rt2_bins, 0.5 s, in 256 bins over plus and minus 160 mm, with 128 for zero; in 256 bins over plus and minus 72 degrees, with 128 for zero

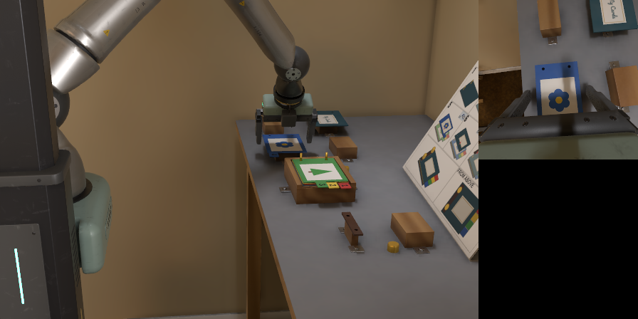R 418 -491 45, 44 -3 -90, -5 -100 0, 110. Base. Camera -1010 -226 535, 93 -10 -35, -11 -99 0

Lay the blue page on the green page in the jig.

0 128 128 125 128 128 128 58 128 128 128
